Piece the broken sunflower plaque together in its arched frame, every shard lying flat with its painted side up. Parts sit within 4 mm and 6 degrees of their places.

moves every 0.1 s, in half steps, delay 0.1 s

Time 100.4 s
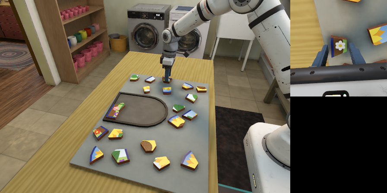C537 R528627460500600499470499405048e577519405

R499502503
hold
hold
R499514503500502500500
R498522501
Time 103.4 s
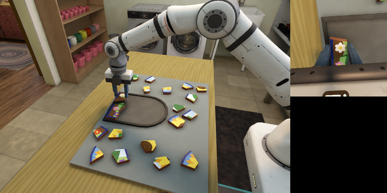C537 R468625413501600500599499485039e547530383

R496502500498496501500
hold
hold
hold
R501506502
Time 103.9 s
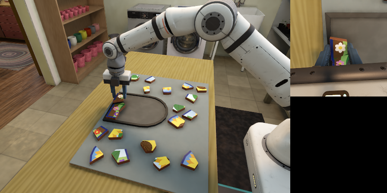C537 R468625413500600499599500487039e547530383

R500508500
R500510500
R501512502
R503512501
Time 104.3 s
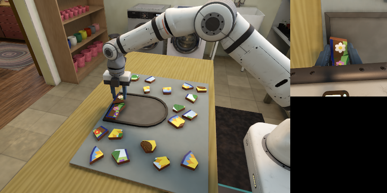C537 R468626412500600499599500487039e547531383

R503512501
R503510501
R501510502
R498510501
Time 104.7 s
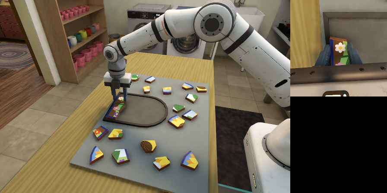C537 R468628412500600499599500487039e547531383

R496510500
R497508499
R498504501
hold
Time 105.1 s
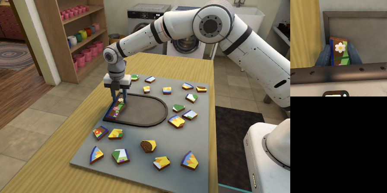C537 R468629412500600499599499487039e546532383

hold
R501502502500500500510
R501502502500500500506
hold
hold
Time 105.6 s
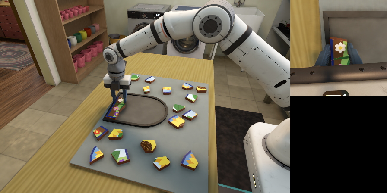C537 R468629412500600499599500487045e546532383

R501500502
R501492502
R500484500
R498476490500496500500
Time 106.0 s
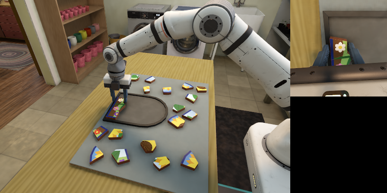C537 R468629412500600499599500487045e546532383

R493474477500488500514
R487478449500476500500
R482484424500466500500
R477488405500458500500
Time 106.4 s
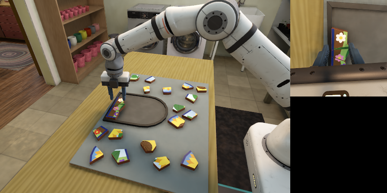C537 R466623404500600499600500499051e547528377

R474494397500454500500
R473502396500452500500
R475512395500452500500
R476520401498454501500
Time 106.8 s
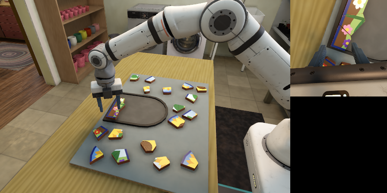C537 R460622382500600500595500532059e544526366

R479526413497460499500
R484524439499472498500
R491520462500484500500
R497514484498492501500
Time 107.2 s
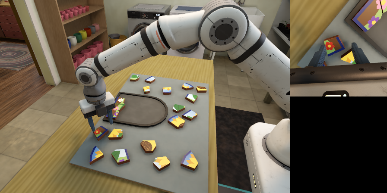C537 R456626366501600500584499554059e542528360

hold
hold
hold
R502512504
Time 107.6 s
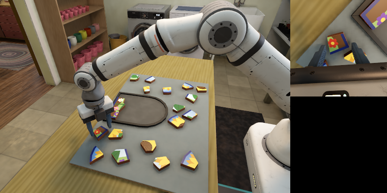C537 R456627364501600499582500557059e541529359

R502522504
R503520501500500500500
R501510502500500500488
hold
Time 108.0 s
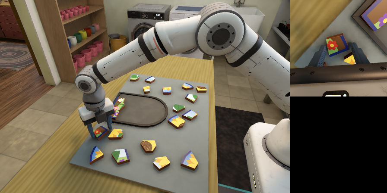C537 R456630364501600499582500557059e540530359

hold
hold
hold
hold
R503500501500500500495
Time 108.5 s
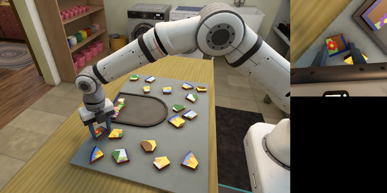C537 R456630364501600499582500557050e540530359

R503494501
R502484504500498500500
R502474508500496500500
R503472516500488500500
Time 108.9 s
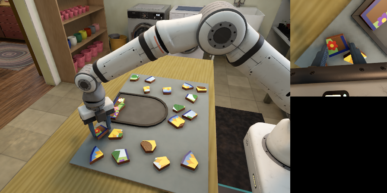C537 R456627364501600499582500558050e541529359

R512474545500460500500
R520480575500432500500
R526486592500418500500
R525492595500414500500
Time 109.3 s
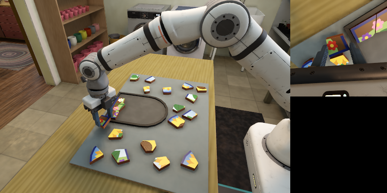C537 R459622377500600499551501586050e544526365

R525498595500412500500
R525502595500412500500
R525504595500412500500
R524504593502412499500
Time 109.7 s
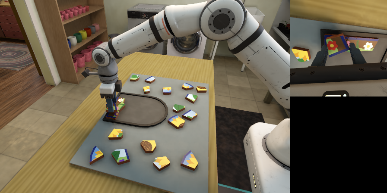C537 R464622397500600499490501599050e547527375

R525508595502414499500
R524510593500414500500
R524512588500418500500
R519512577500428500500
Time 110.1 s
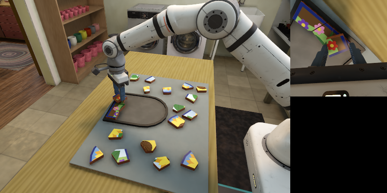C537 R469623416500600499434501575050e548530384

R513510556500448500500
R508510536500468500500
R504506518500484500500
hold
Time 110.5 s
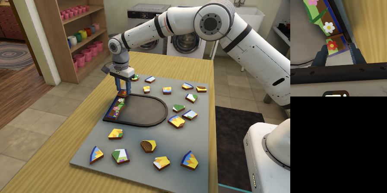C537 R471625424500600499416501554050e548533388

R501502502
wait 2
R498504501
R498508501
R500510500
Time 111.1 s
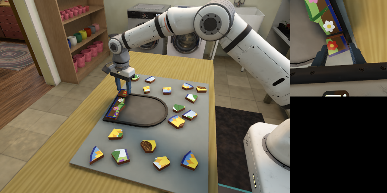C537 R471625424500600499416501554050e548533388

R501512502
R500512500
R501512497
R501512497
